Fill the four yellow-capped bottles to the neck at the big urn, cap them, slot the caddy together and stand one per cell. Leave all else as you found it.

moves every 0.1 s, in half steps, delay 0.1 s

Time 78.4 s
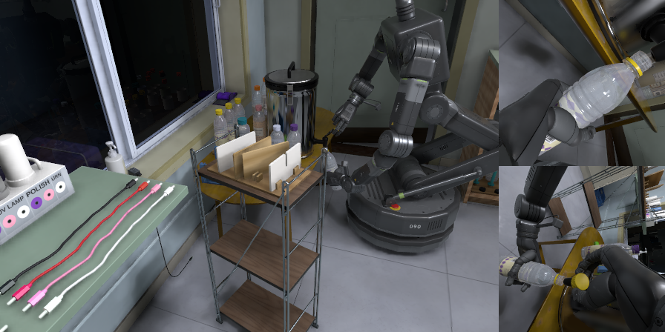C530 R594675625455587521458500409023t514528624i524566625m506568625r490543556l478542551e641650711 L593728630526507596592468477026t517480625i523427627m506452617r488447618l472410609e630654546

hold
hold
hold
hold
hold
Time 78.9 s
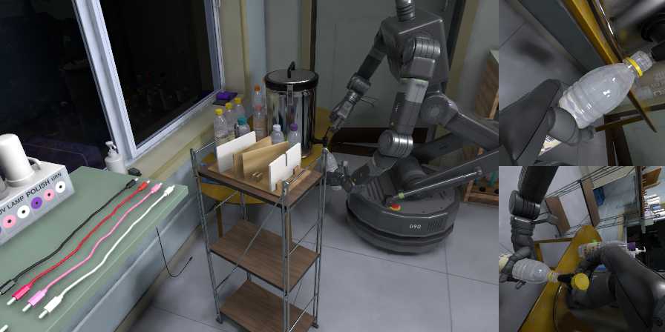C530 R591673627455587521458500409024t514528624i524566625m506568625r490543556l478542551e639649712 L593728630526507596592468477026t517480625i523427627m506452617r488447618l472410609e630654546

hold
hold
hold
hold
hold
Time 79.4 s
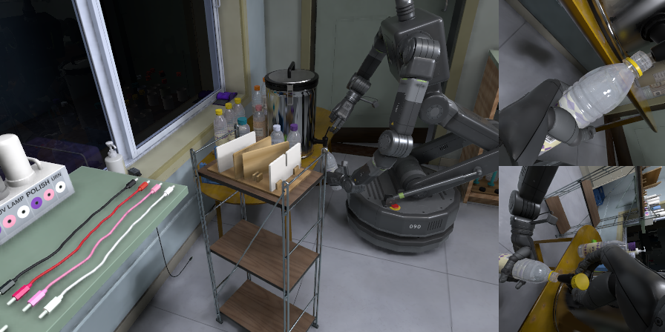C530 R591673626455587521458500409023t514528624i524566625m506568625r490543556l478542551e639649712 L593728630526507596592468477026t517480625i523427627m506452617r488447618l472410609e630654546

hold
hold
hold
hold
hold
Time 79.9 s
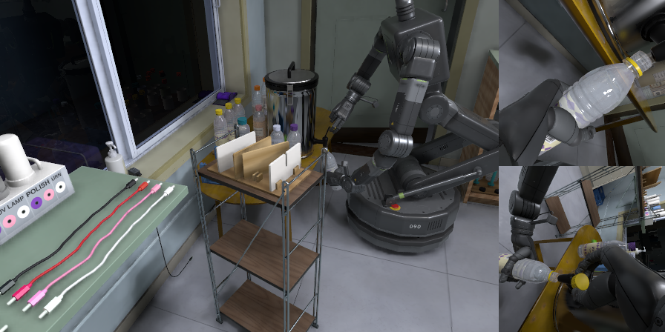C530 R591673626455587521458500409023t514528624i524566625m506568625r490543556l478542551e639649712 L593728630526507596592468477026t517480625i523427627m506452617r488447618l472410609e630654546

hold
hold
hold
hold
hold
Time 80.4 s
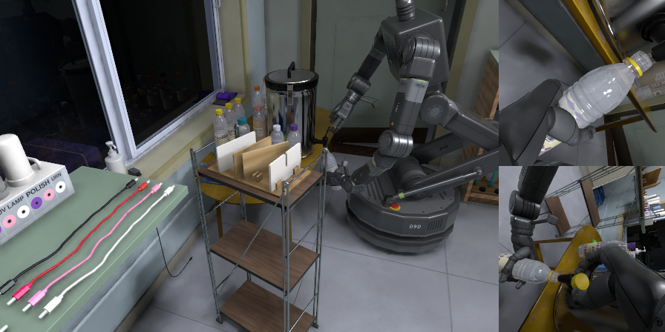C530 R591673626455587521458500409023t514528624i524566625m506568625r490543556l478542551e639649712 L593728630526507596592468477026t517480625i523427627m506452617r488447618l472410609e630654546

hold
hold
hold
hold
hold
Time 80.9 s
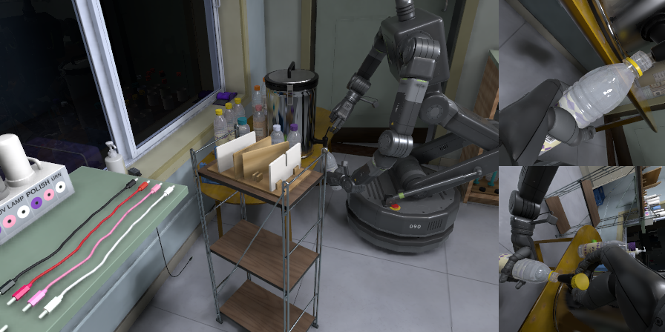C530 R591673626455587521458500409023t514528624i524566625m506568625r490543556l478542551e639649712 L593728630526507596592468477026t517480625i523427627m506452617r488447618l472410609e630654546

hold
hold
hold
hold
hold
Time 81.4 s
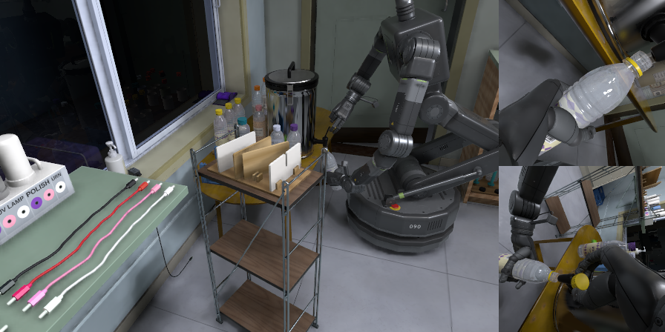C530 R591673626455587521458500409023t514528624i524566625m506568625r490543556l478542551e639649712 L593728630526507596592468477026t517480625i523427627m506452617r488447618l472410609e630654546

hold
Rt502519494m500488495
hold
hold
hold
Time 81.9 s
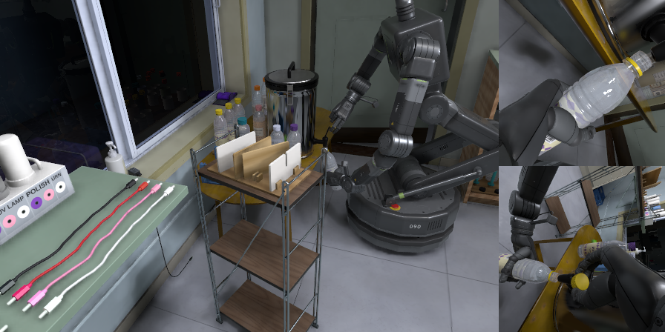C530 R591673626455587521458500409023t515528624i524566625m506567625r490543556l478542551e639649712 L593728630526507596592468477026t517480625i523427627m506452617r488447618l472410609e630654546

hold
hold
hold
R499496503
R495494503
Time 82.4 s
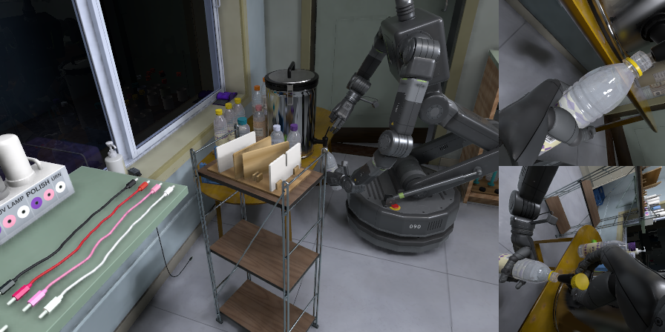C530 R591673626455587521458500409024t515528624i524566625m506567625r490543556l478542551e639649712 L593728630526507596592468477026t517480625i523427627m506452617r488447618l472410609e630654546

R489492506
R483490507
R484490508498498501500e483488511
R489494506
hold
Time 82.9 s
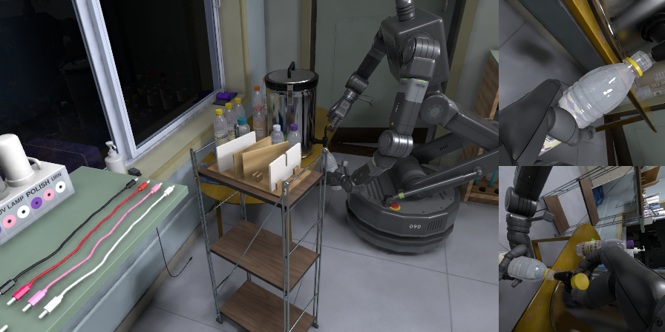C530 R588672628455587521458500409024t516528624i524566625m506567625r490543556l478542551e637648713 L593728630526507596592468477026t517480625i523427627m506452617r488447618l472410609e630654546

hold
Rt498519494m500490496
R498496501 L502498499
R505488497 L507498496
R513478495 L517496493
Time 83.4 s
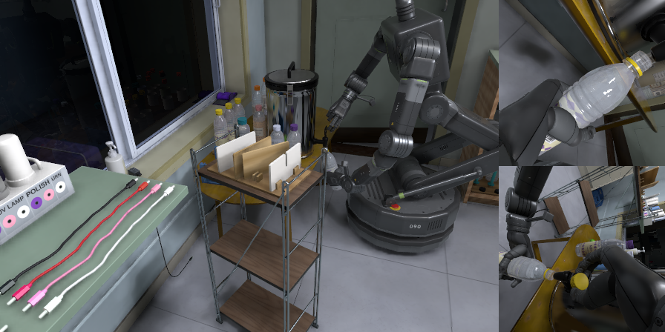C530 R588672628455587520459499409024t516528624i524566625m507567624r490543556l478542551e636648714 L593728629526507596592468477026t517480625i523427627m506452617r488447618l472410609e630654546

R522472491502496499500 L524496490
R527472488503492496500 L531496486
R527476488504482495500 L533496485
R524484490505474493500 L535496484499502503500
R520494491506468490500 L534488487501504506500
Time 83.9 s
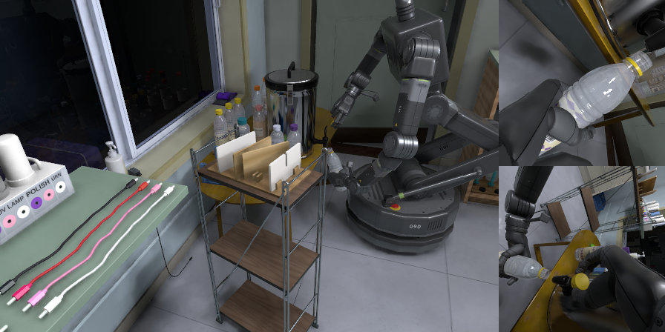C530 R592667626455587519462501408024t514528624i524566625m507568625r490543556l478542551e634648712 L598728627526507596592468477026t517480625i523427627m506452617r488447618l472410609e634654542

R517500493506464490500 L535484488502506508500
R515502494505460488500 L531476490506510511500
R514502493505460488500 L528470494507512514500
R514502493507460487500 L527466495509514518500
R516504492507460487500t502519494m499488496 L527464495510514519500
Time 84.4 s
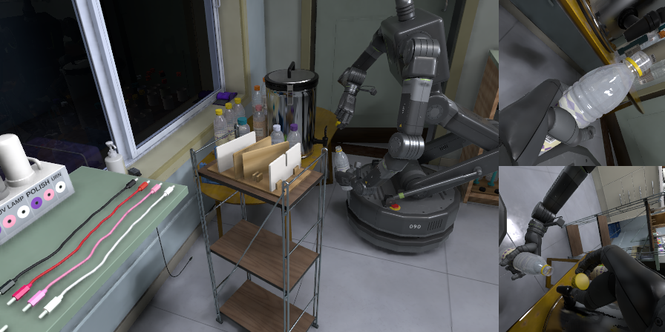C530 R597666623458590510493508401024t514528624i524566625m507568625r490543556l478542551e627642715 L607724624531505595592475471026t517480625i523427627m506452617r488447618l472410609e637653538

R516502492507460487500 L526464493510514519500
R516502492505460488500 L527464495509514518500
R514502493506460490500 L527466495508514519500
R514504493506460490500 L525466496509512518500
R514504493507460487500 L520470496508510516500
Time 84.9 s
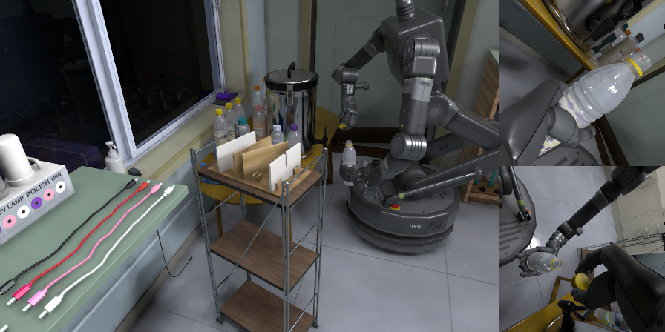C530 R600667621465593503525512404024t514528624i524566625m507568625r490543556l478542551e618636716 L613717622541502591591491460026t517480625i523427627m506452617r488447618l472410609e637651534

R516502492507460487500 L518476495507508512500
R514502493507460487500 L511484499502506508500
R513502491507460487500
R513504491508460489500
R516504492508460489500
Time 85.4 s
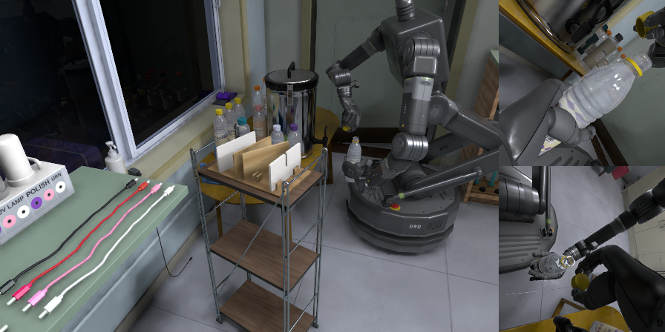C530 R604669618475597497559513421024t514528624i524566625m507568625r490543556l478542551e610632712 L617712621547501588588502453026t517480625i523427627m506452617r488447618l472410609e637650532

R516502492508460489500
R514502493507460487500
R513502491505460488500
R513504491505460488500
R515504490507460487500
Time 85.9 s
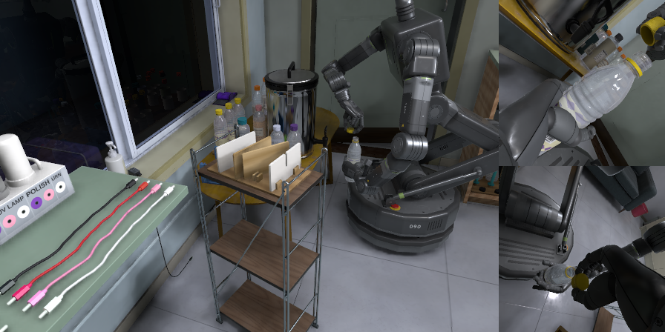C530 R608670616486599496584510446024t514528624i524566625m507568625r490543556l478542551e603629703 L617712621547501588588502453026t517480625i523427627m506452617r488447618l472410609e637650532

R516504492508462489500
R514502493506462490500
R513502491506464490500
R511502492506468490500
R511502494505474493500
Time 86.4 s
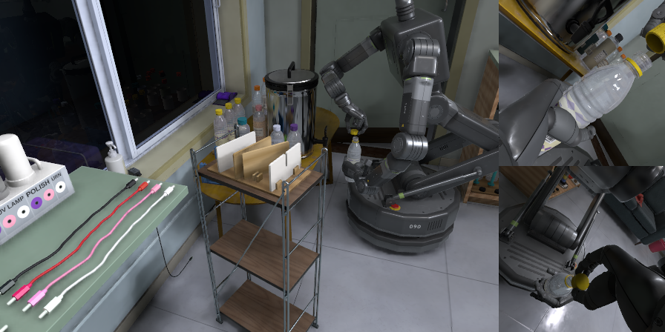C530 R611671614495600498596504473024t514528624i524566625m507568625r490543556l478542551e599627692 L617712621547501588588502453026t517480625i523427627m506452617r488447618l472410609e637650532

R506500499503484496500
hold
R503498501
R502498499500500500500
hold
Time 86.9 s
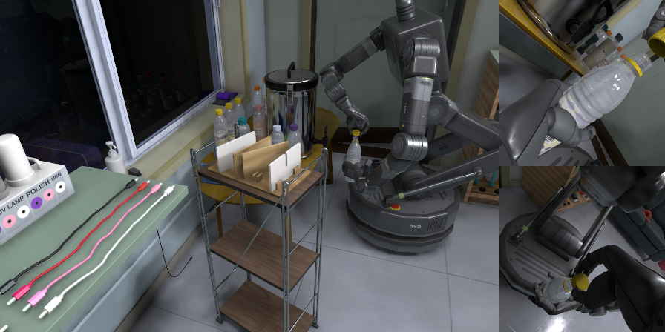C530 R613672613500600501599500488024t514528624i524566625m507568625r490543556l478542551e598627687 L617712621547501588588502453026t517480625i523427627m506452617r488447618l472410609e637650532

Rt503519494
R501500502 L502496499
R502504504 L503494496497500499500
R504510503
R505512502498498501500
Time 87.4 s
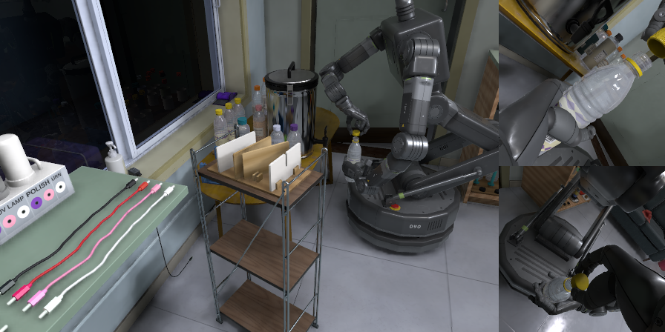C530 R613672613500600501599500488024t516528624i524566625m507567625r490543556l478542551e598627687 L617711621547501588588502453026t517480625i523427627m506452617r488447618l472410609e637650532

R503514501
R503512501
R501512502
R503510501t500519494m499489496
R501508502
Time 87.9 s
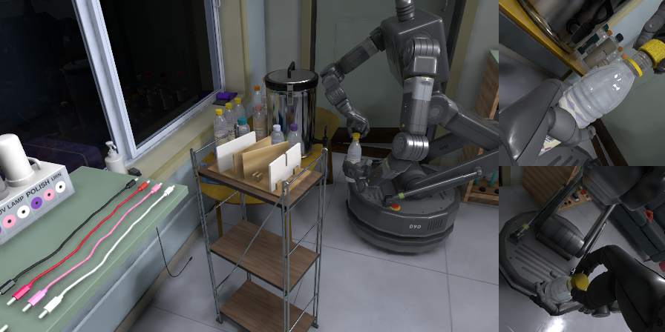C530 R613676613500600500599500489024t516528624i524566625m507567625r490543556l478542551e599628687 L617711621547501588588501453026t517480625i523427627m506452617r488447618l472410609e637650531

hold
hold
hold
R503500501
R503502501
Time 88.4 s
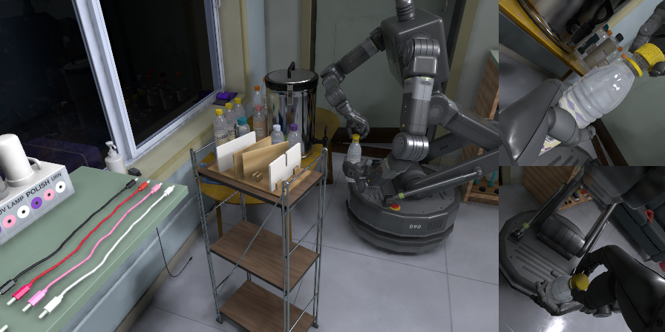C530 R613677613500600500599500489023t516528624i524566625m506567625r490543556l478542551e599629687 L617711621547501588588501453026t517480625i523427627m506452617r488447618l472410609e637650531

R501504502
R500504500500506500500 L501496502498498501500
R502504499500532500500 L499496503498484501500
R503500501500564500500e522516554 L497496504498470501500
R501500502500594500500t499519494i499495499 L496496505498462501500
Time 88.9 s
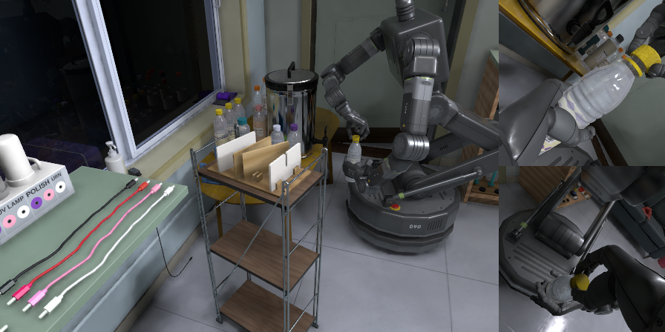C530 R613678613500600500598500482023t516529624i523565625m506567625r490543556l478542551e600630688 L617711621544501590590502456026t516480625i523428627m506452617r488447618l472410609e639650531

R501500502498612501500 L493496504498460501500
R501500502498620501500 L493496504498460501500
R501500502498622501500 L495496503496460502500
R501500502500622500500 L495496503496460502500
R503500501500624500500 L495496503498458501500
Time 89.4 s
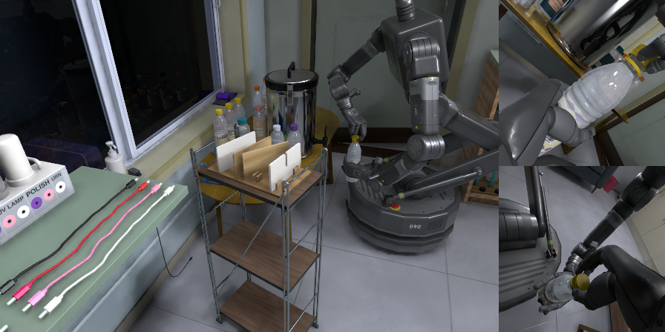C530 R613679613500600500548500412023t514529624i523565625m506568625r490543556l478542551e614637708 L614711622513501599599502487026t516480625i523427627m506452617r488447618l472411609e653651533

R502500499500624500500e620566504 L494496501498458501500
R500500500501624502500 L496496500498458501500
R500500500501624502500 L495496498498460501500
R500500500501622502500 L496496500498460501500
R500500500501610502500 L495498498498460501500
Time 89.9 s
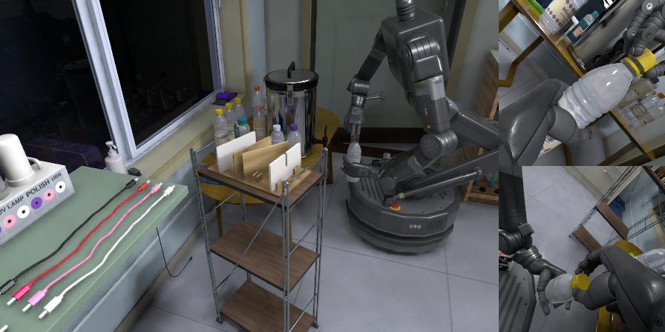C530 R613679613501600500449500414023t514529624i523565625m506568625r490543556l478542551e642652707 L611711622479501598598501521026t516480625i523427627m506452617r488448617l472411609e668653541

R501500502501592502500 L495498498498458501500
R501500502503558501500t503519494 L494498497497458499500
L494496497499458498500
L494498497500460500500
L495498498500464500500
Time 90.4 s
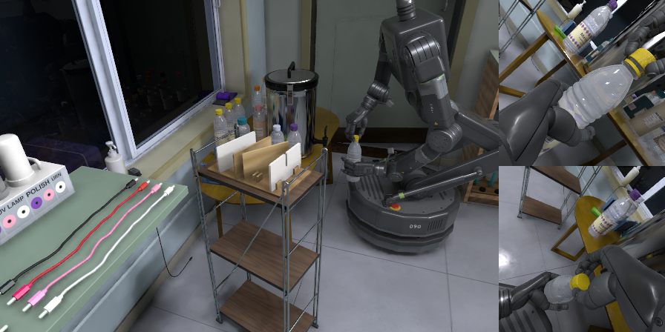C530 R613679613500600499408500461023t514529624i523565625m506568625r490543556l478542551e661659692 L608711621448502585585502552026t515480625i523427627m506453617r488448617l472411609e680653555

L496498497500476500500
R498498501 L499498498499488498500
hold
hold
hold
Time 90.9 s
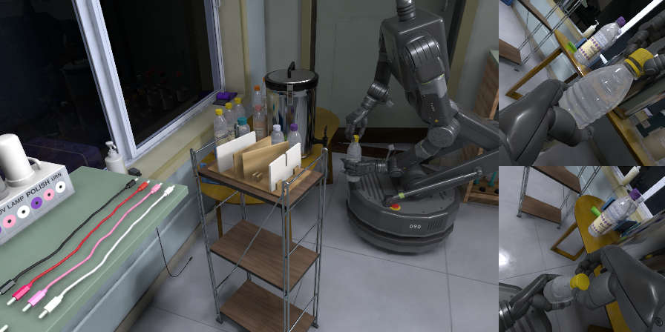C530 R613679613500600500408500461023t515529624i523565625m506568625r490543556l478542551e661659692 L607711620433502575575502567026t516480625i523427627m506453617r488448617l472411609e683653563

hold
hold
hold
R498498501
hold
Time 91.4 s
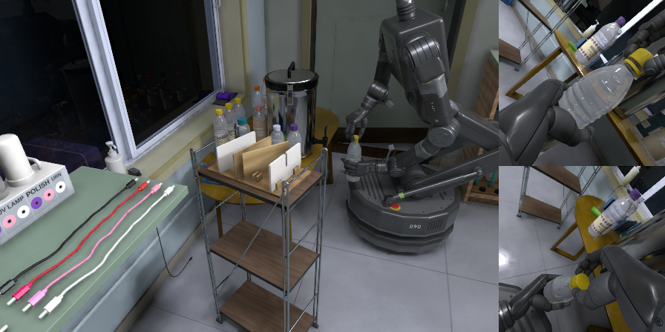C530 R613679613500600500408500461023t515529624i523565625m506568625r490543556l478542551e661659692 L607711620433502575575502566026t516480625i523427627m506453617r488448617l472411609e683653563

hold
Rt500509498i500497500m500493498
R500498500500494500500t499500500i500499500m500499500e487498509 L500498500500502500500
R500498500500466500500t500499500i500501500m500501500e463492533 L501496502500516500500
R500500500500434500500t500499500i500502500m500502500 L505496504500530500500
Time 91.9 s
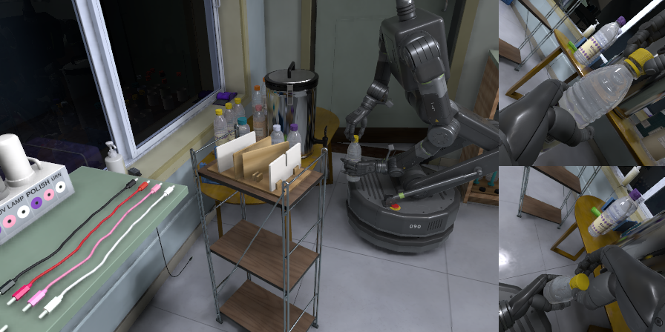C530 R613679613500600500409500460024t514528624i524566626m506569625r490543556l478542551e660659692 L607711620434502575575502566026t516480625i523427627m506453617r488448617l472411609e682653563

R498500501500404500500t500499500i500503500m500502500 L506498503500538500500
R500500500500388500500t499498500i500503500m500503500e378450583 L507498505499540498500
R500498500499378498500t499497500i500503500 L506494503499540498500
R501498502499376498500t499497499m500500499 L506496503499540498500
R499496503499378498500m500499500 L505496502500540500500
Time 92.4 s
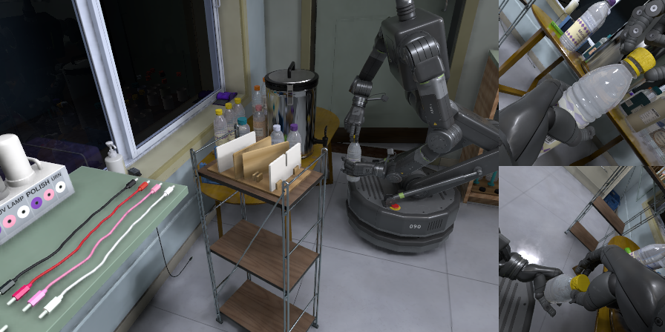C530 R613679613499600501462501408032t515524624i524570626m506572625r490543556l478542551e637650709 L609711621458502591591502542026t516480625i523427627m506453617r488448617l472411609e677653550

R498496501499378498500e382432490 L508498502498540501500
R500496500498376496500i500501499r500499501l500500501 L508496502498540501500
R502498499498376496500t500500501i500501500r500498504l501498503 L507496501498540501500
R502496499499376498500i500501500m500501500l500499503 L506496499498540501500
R502496499499378498500 L508498498497540499500
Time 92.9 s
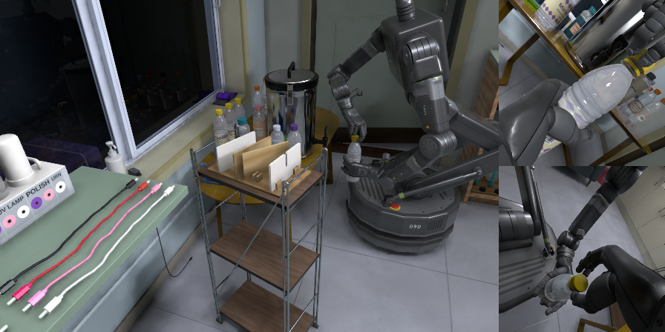C530 R613679613499600501550501413034t514522624i524571625m506571625r490543556l478542552e610635706 L612711622487502599599502513026t516480625i523427627m506453617r488448617l472411609e664652538

R502496499501390497500t501500500r500500502l500500502 L509498500497540499500
R502496499501408497500 L509496500497540499500
R503496501500442500500r500500502l501498503 L506496499498540501500
Rr500500502l501498503 L506496499498540501500
Rr500500502l501499503 L506496499498540501500
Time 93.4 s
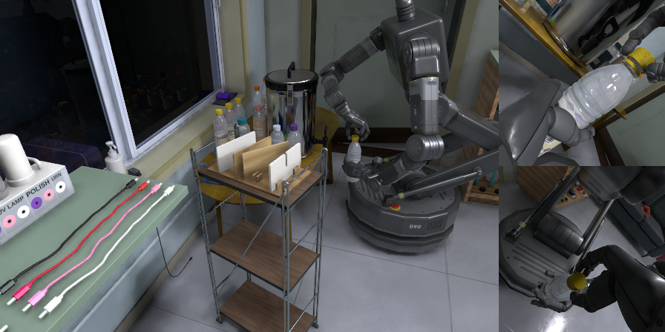C530 R613679612500600500599500488035t515522624i524572626m506572625r490541561l478540556e598627687 L615711622523502597597502477026t516480625i523427627m506453617r488448617l472411609e649651532

R501498502500500500500r500500502 L508496498498538501500
Rr500500502 L505498497498526501500
Rr500500502l500500501
hold
Rr500499501
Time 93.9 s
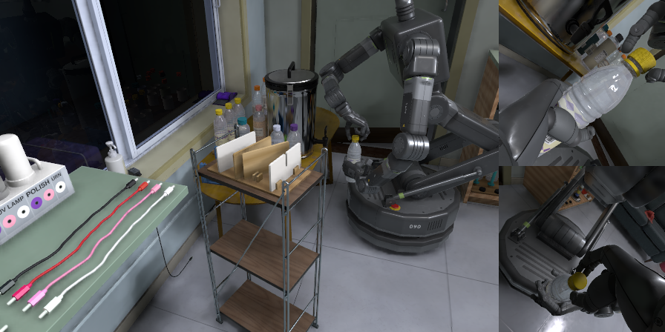C530 R613679613500600500599500490035t515522624i524572626m506572625r490541564l479539559e598627687 L617711621546502589589502454026t516480625i523427627m506453617r488448617l472411609e638650531

Rr500499501
hold
hold
R503498501
L499496503
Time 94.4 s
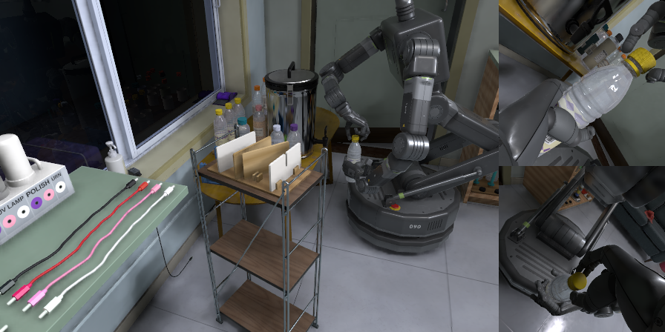C530 R613679613500600500599500490035t515522624i524572626m506572625r490540566l479539560e598627687 L617711621547502588588502453026t516480625i523427627m506453617r488448617l472411609e638650531

hold
hold
hold
L500498500499500503500
L500500500502502504500
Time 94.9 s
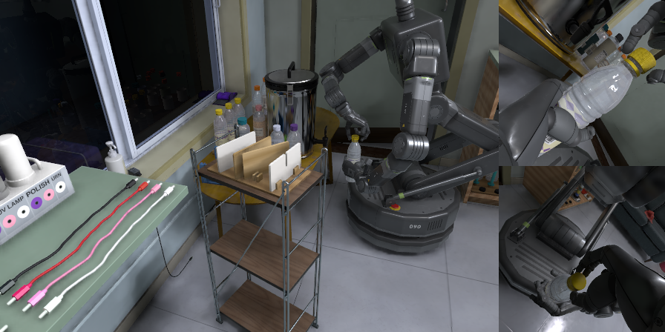C530 R613679613500600500599500490035t515522624i524572626m506572625r490540566l479539560e598627687 L617711621546502589589502453026t516480625i523427627m506453617r488448617l472411609e638650531

L501500502504502503500
L499500503505500502500
hold
hold
hold
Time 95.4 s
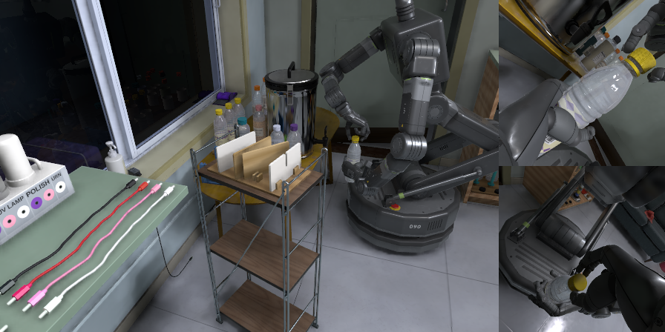C530 R613679613500600500599500490035t515522624i524572626m506572625r490540566l479539560e598627687 L617711622547499588588504453026t516480625i523427627m506453617r488448617l472411609e637651534

hold
Rt500505500i500494500m500494500
Rt500510500i500489500m500489500
Rt500504499i500498499m500498499
Rt501510497i499497498m500498498r500500498l500501498
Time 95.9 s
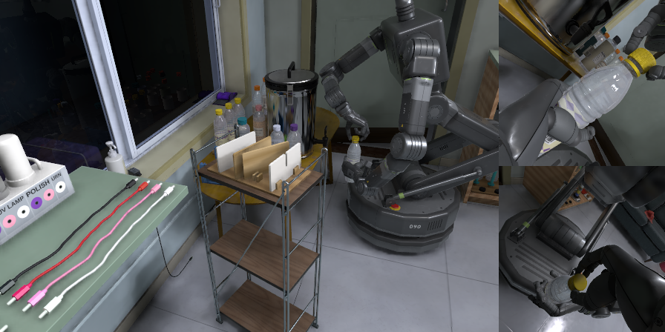C530 R613679613500600500599500490026t515526625i524567626m506567626r490540566l479539560e598627687 L617711622547499588588505453026t516480625i523427627m506453617r488448617l472411609e637651534

Rt501517495i498494498m500496497r500500497l501500497
Ri499492498m500493497l501500497
R503498501500518500500t501516496i499491498m500492498r500500497l501501497 L500498500498492501500
R503498501500548500500i499490498r500500497l501500497 L496498502498478501500
R503500501500580500500r500500497l500500498 L496498505498466501500
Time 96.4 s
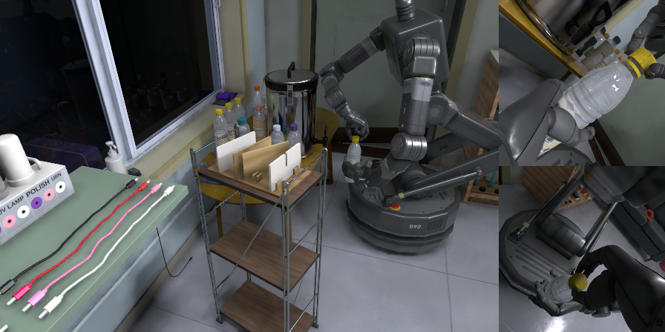C530 R613679613500600500599500489024t515528624i524567625m506567624r490540563l479539557e598628688 L617711622546499589588505454026t516480625i523427627m506453617r488448617l472411609e638651534

R501498502500604500500t503517495r500500497l500500498 L494496506498462501500
R501498502500618500500 L493496504498460501500
R501498502498624501500i498492497r500501498l500501498 L492496502500460500500
R503500501498624501500 L494498501500458500500
R503500501498624501500 L494498501498458501500
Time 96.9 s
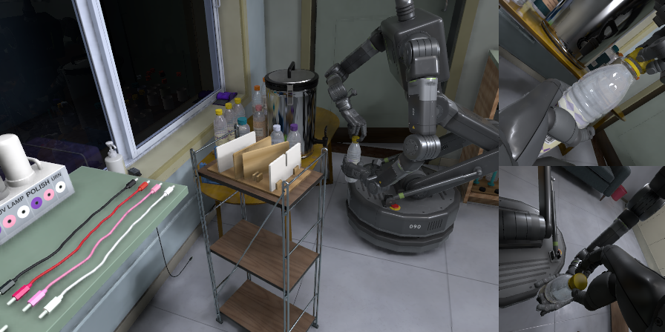C530 R613679613500600500557500418024t514528624i524566625m506566625r491540558l479540553e610635706 L614711622517499599598505483026t516480625i523427627m506453617r488448617l472411609e651653535

R503500501500622500500r499501498l500501499 L494498501498460501500
R502498499500624500500e627574492 L493496499498460501500
R502498499501624502500 L493496499498460501500
R502498499501624502500t503517495r500502499l500501499 L494496497498460501500
R500500500501616502500 L494498497498460501500
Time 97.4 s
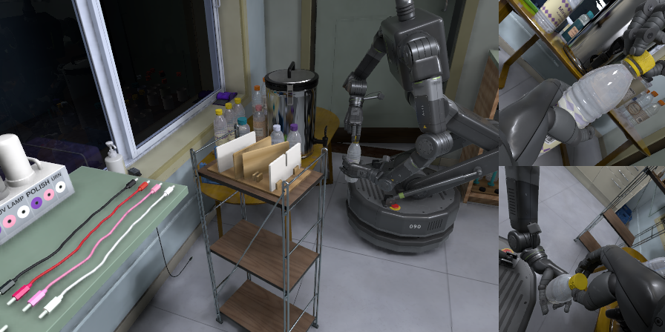C530 R613679613501600500468500405024t514528624i523566625m506566625r490542556l478541551e637650710 L611711622486499599599506514026t516480625i523427627m506453617r488448617l472411609e665654542

R500500500501606502500e604542413 L494498497499460498500
R500500500503576501500 L495498498499460498500
R500498500503540501500 L495498498500460500500
L494498497498458501500
L494498497498458501500
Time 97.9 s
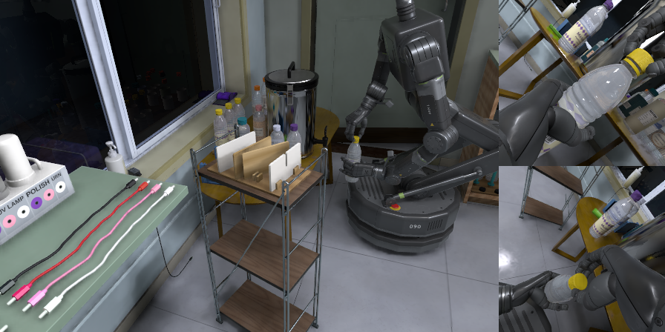C530 R613679613500600500408500460024t515528624i523566625m506566625r490543556l478542551e658659694 L608711621452499588587505548026t516480625i523427627m506453617r488448617l472411609e676654554

R502498499500500500500 L496498497498468501500
L499498498500484500500
L499498498500494500500
R500498500 Lr500502499
hold
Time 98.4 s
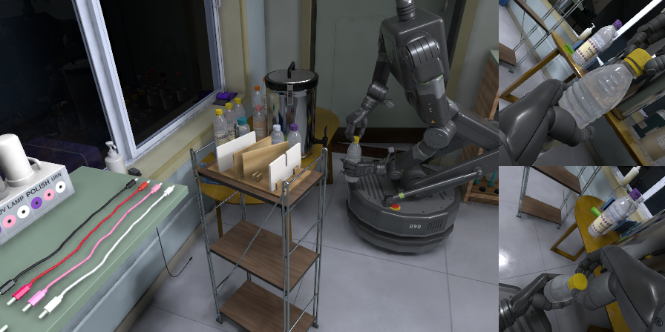C530 R613679613500600500408500460024t515528624i523566625m506566625r490543556l478542551e658659694 L606711620434498575575506566026t516480625i523427627m506453617r488448617l472411609e679654564

hold
hold
Lr501503499
R497498499 Lr501504498
hold
